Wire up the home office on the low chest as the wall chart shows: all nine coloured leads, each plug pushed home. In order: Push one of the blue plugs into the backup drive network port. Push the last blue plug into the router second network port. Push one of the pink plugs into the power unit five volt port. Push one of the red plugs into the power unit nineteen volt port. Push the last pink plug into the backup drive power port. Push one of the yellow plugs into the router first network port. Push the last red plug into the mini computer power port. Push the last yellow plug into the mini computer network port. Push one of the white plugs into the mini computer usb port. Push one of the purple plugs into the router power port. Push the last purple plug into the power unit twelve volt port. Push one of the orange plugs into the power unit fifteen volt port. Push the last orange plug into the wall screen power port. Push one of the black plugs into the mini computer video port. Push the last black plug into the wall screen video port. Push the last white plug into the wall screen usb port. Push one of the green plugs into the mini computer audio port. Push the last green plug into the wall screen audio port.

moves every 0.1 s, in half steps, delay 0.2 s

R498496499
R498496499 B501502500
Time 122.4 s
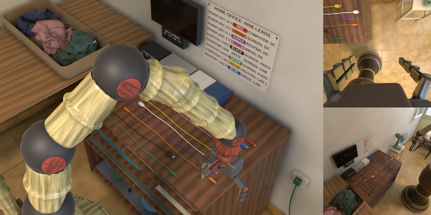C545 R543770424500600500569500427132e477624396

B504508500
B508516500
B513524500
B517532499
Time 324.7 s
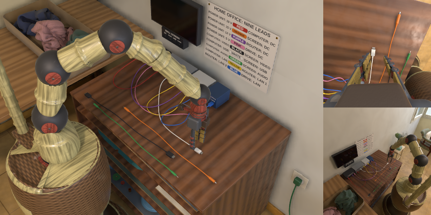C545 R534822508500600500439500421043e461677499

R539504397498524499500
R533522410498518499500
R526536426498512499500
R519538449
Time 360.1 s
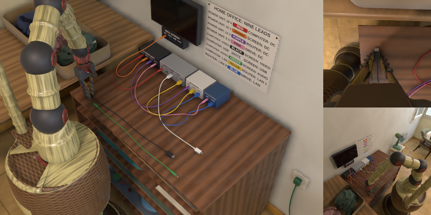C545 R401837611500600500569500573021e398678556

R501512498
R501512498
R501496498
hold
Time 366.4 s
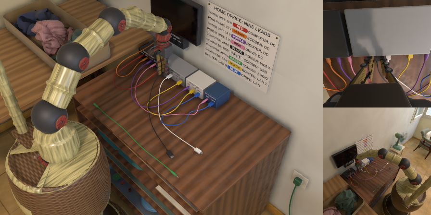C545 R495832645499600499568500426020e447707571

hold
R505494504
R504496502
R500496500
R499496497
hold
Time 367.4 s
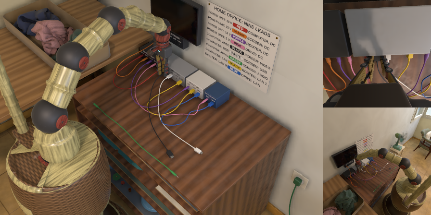C545 R495832645500600500567500426020e447706570

hold
R499496497
hold
hold
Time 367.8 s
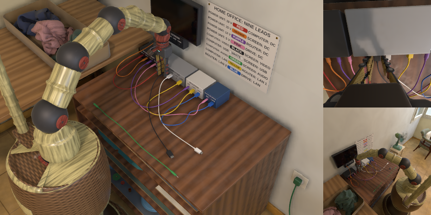C545 R495832645500600500568500426026e447706570

R499478497
R497458492502502501518
R497440475503510499500
R499442450500520500500
R503460425500532500500
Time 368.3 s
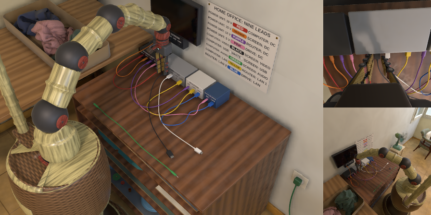C545 R494826643500600501566500425026e445700567

R505484405500542500500
R505498389501548498500
R505498383501552498500
R505496379499554497500
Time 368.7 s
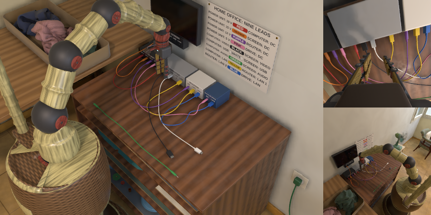C545 R495822623501600501539501408044e444689557

R506498377499556497500
R505498379499556497500
R505498379498554499500
R505498379498554499500
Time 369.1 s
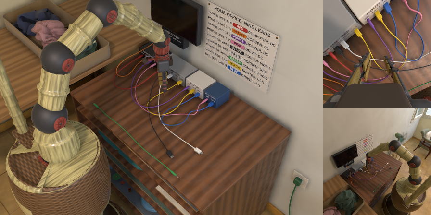C545 R497822598503600501500501400044e443680544

R506498377496554498500
R505498379497554497500
R505498379497554497500
R505498379496556498500
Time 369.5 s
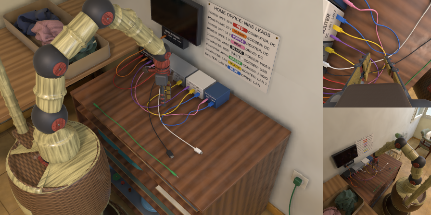C545 R498822574505600499463501407044e443674531

R506498377496554498500
R507498379496554498500
R505498379496554498500
R505500379496554498500
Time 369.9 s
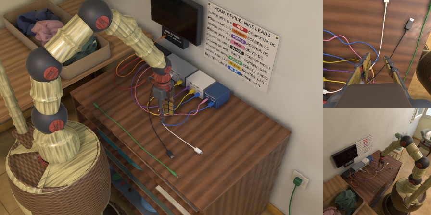C545 R499822549504600496430501428044e442670520

R506504381496552498500
R505520394496542498500
R505536411496528498500
R502542438496514500500
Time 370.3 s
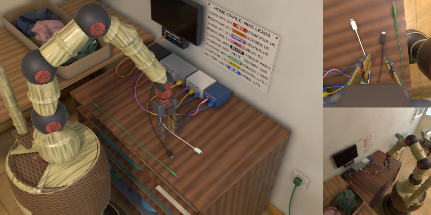C545 R500825526503600494411501455044e443668509

R501534461
R502518484
hold
hold
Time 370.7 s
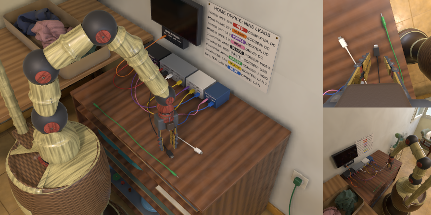C545 R501831519503600493409499459044e448672507

R497496501
hold
hold
hold
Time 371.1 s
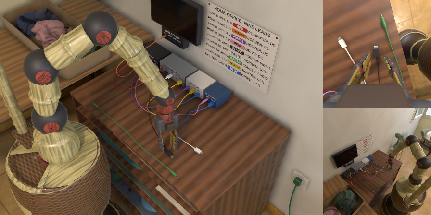C545 R501831519503600492409500458044e448672507

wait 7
R497500501501498498487
R497504501501494498500
R497508501501490498500
R497510501500490500500
R497512501500494500500
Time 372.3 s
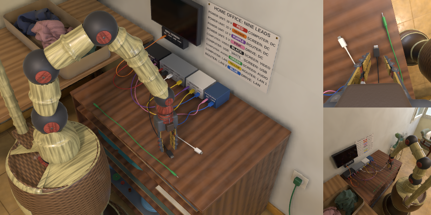C545 R500833520504600493411500455044e448673508

R498516499
R498516499
R500514500
R500508500
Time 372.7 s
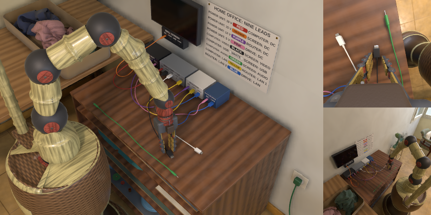C545 R500837520504600493412500453031e451675508

hold
hold
hold
R496500498500500500485
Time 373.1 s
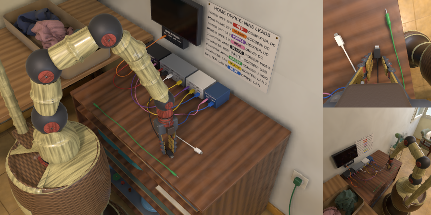C545 R501837520504600493412501453031e451676509

hold
hold
hold
hold
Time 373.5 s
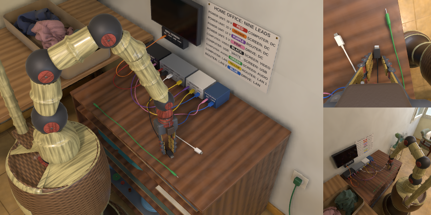C545 R501837520505600494412501453030e451676508

hold
hold
hold
hold
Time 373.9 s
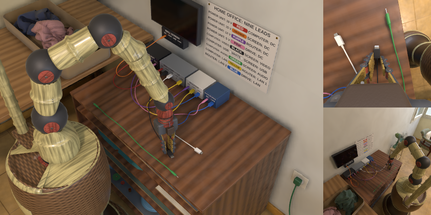C545 R501838520505600493412501453020e451676508

hold
R493480501
R487464505500496500490
R473456519500490500500
R454460533500482500500
R434464548498476499500
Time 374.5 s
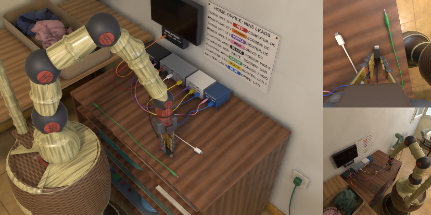C545 R498833521505600494413501450020e447672508

R419466559500470500500
R411466563499468502500
R408464564501466503500
R408464564501468503500
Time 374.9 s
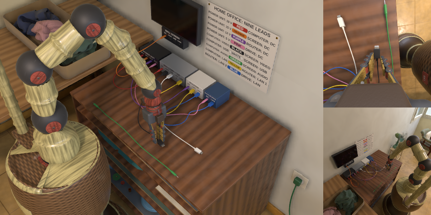C545 R483826533507600493425501434020e433666512

R408464564501468503500
R408466564501466503500
R410466564501466503500
R410466564501466503500
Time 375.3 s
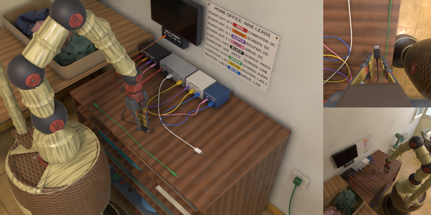C545 R464819546509599494442500418020e419660513

R410464564503466503500
R413464568503466503500
R420466573500464504500
R438468587500462504500
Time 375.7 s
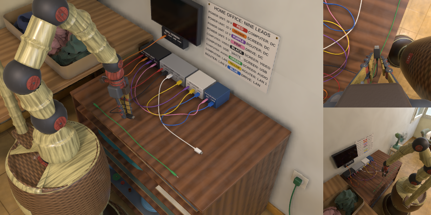C545 R446812560510599497463501407020e408657512

R458468600501460503500
R488474608501462503500
R513478609501462503500
R538484607501466503500
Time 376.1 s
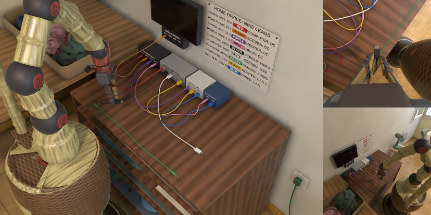C545 R437806579511599499490500401020e405656518

R552486604502468501500
R558490600502470501500
R559490598503470499500
R559490598503472499500
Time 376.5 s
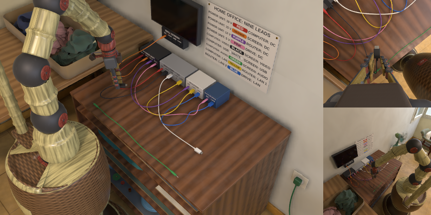C545 R446804601509600500513499401020e412661532

R559488598503472499500
R558488600503472499500
R557490597503470499500
R557490597503470499500
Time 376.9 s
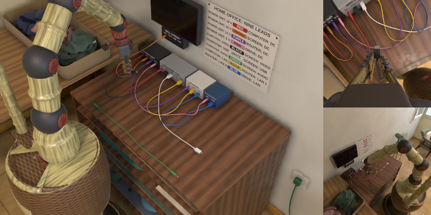C545 R458803621508600502533499405020e419668545

R557490597503470499500
R559488598503472499500
R559488598503472499500
R559490598503472499500
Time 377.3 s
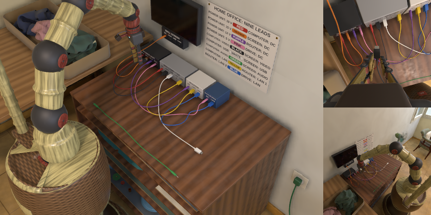C545 R470801642508600504552500414020e426677557

R558492594503474499500
R560496584503480499500
R561500571503488499500
R557504556
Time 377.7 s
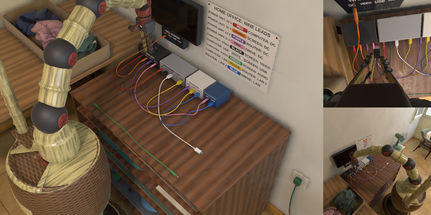C545 R482800661506600505566500425020e434691569

R550504542
R533500529
R521496517
R511496509
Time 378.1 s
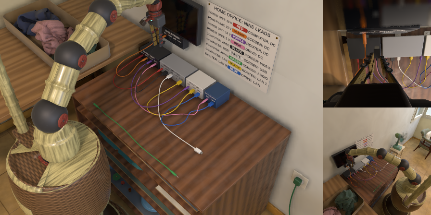C545 R492802671506600506568500426020e440704576

R507496503
R504496500
hold
hold
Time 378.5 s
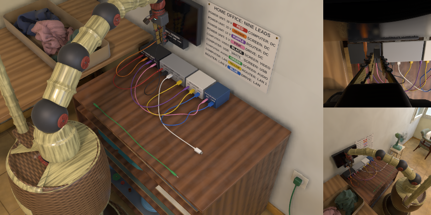C545 R494802673507600506568500426020e441707578

hold
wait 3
R500496494
hold
hold
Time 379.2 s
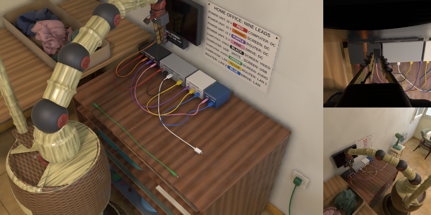C545 R494802673507600506567500426020e441706578

hold
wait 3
R499496497
R501498503
R504498506
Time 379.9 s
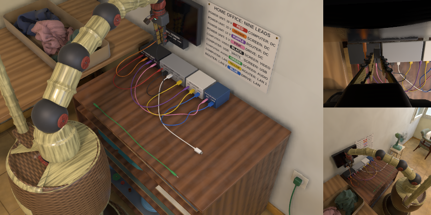C545 R494802673507600506567500426020e441706577

R506498507
R507496505500500500500
R506496502
R507496503
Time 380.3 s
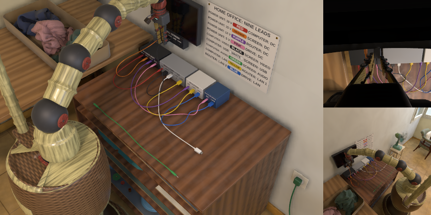C545 R495802675507600506568500426020e442709579

R507494503501500498500
R509496504
R510496506503500499500
R512494507503500497500
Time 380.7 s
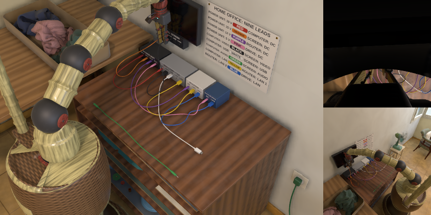C545 R496802676507600506568499426020e443712580

R512494507
R512494507
R512494507
hold
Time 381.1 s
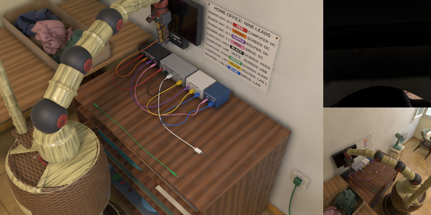C545 R497802677507600506568499426020e444715581

hold
R506494502
R504496500503500499500
R501496498
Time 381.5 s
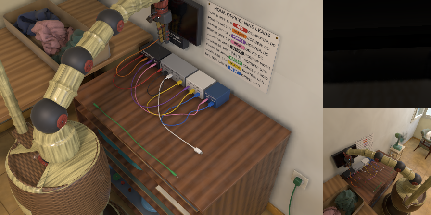C545 R497802677507600506568499426020e444715581

R500496496500500500500
R500496496500502500500
R500496496500502500510
R500496496500500500507
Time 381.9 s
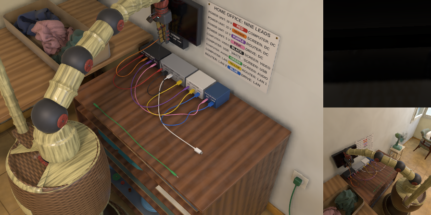C545 R497802677507600506568500427020e444714581

hold
hold
hold
hold
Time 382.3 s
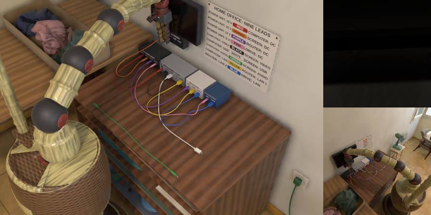C545 R498802677507600505568500427027e444715581

hold
hold
R497480492
R492464488502500501517
R477458477
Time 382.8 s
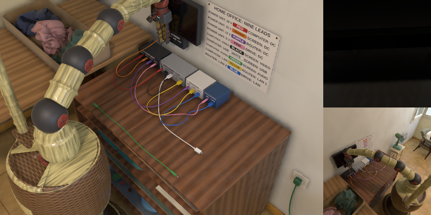C545 R497802677507600505568499427027e444714581

R462468460
R448482442500502500500
R446488428500506500500
R463498411500512500500
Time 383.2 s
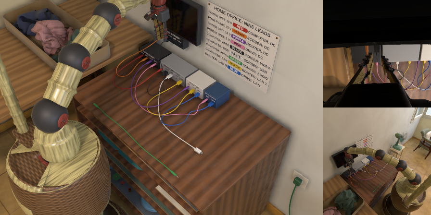C545 R491796670507600507567500426035e439699574

R492506399498520499500
R518514390497528501500
R532518388499532502500
R536518387499532502500
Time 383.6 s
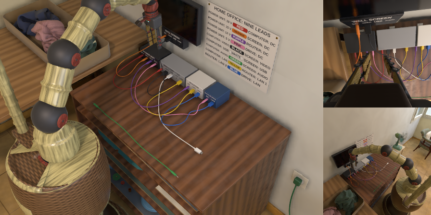C545 R487797651508600506557500418044e435685563

R536516387498532499500
R535516389498532499500
R535518389498532499500
R538518388500532500500
